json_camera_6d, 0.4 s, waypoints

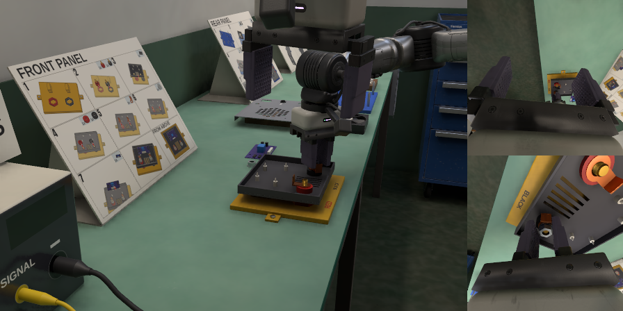R 162 6 993, -1 94 35, -90 15 -41, 23. L 71 -63 511, -1 92 39, -84 -22 50, 94. Camera 410, 0 -94 -34
{"right": {"position": [0.162, 0.006, 0.993], "rotation": [0.436, 0.314, -0.844, -0.900, 0.146, -0.411], "gripper": 0.023}, "left": {"position": [0.071, -0.063, 0.511], "rotation": [-0.547, 0.321, -0.773, -0.837, -0.222, 0.501], "gripper": 0.094}}

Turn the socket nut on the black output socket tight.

{"right": {"position": [0.162, 0.006, 0.993], "rotation": [0.433, 0.314, -0.845, -0.902, 0.145, -0.408], "gripper": 0.009}, "left": {"position": [0.071, -0.063, 0.511], "rotation": [-0.546, 0.322, -0.774, -0.838, -0.221, 0.499], "gripper": 0.094}}
